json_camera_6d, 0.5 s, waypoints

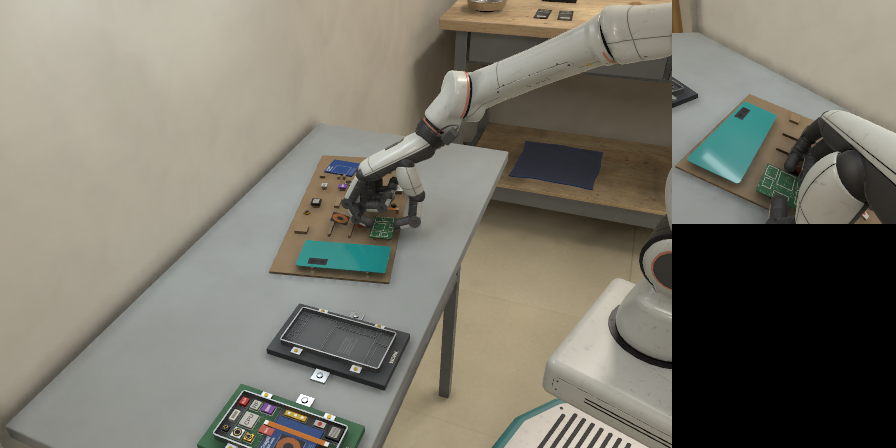R 91 11 1192, -1 95 31, -98 -8 20, 20, tips 24 37 155, 24 95 157, 9 62 104, -14 57 93, -30 56 84. Base. Camera 706, -5 -82 -57
{"arm": {"position": [0.091, 0.011, 1.192], "rotation": [-0.216, 0.296, -0.930, -0.976, -0.080, 0.201], "gripper": 0.020, "thumb": [0.024, 0.037, 0.155], "index": [0.024, 0.095, 0.157], "middle": [0.009, 0.062, 0.104], "ring": [-0.014, 0.057, 0.093], "little": [-0.030, 0.056, 0.084]}, "base": [0.000, 0.000, 0.000]}

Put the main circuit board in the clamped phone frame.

{"arm": {"position": [0.088, 0.003, 1.181], "rotation": [-0.216, 0.296, -0.930, -0.976, -0.080, 0.201], "gripper": 0.005, "thumb": [0.024, 0.041, 0.154], "index": [0.024, 0.092, 0.156], "middle": [0.009, 0.062, 0.095], "ring": [-0.014, 0.058, 0.085], "little": [-0.030, 0.058, 0.077]}, "base": [0.000, 0.000, 0.000]}
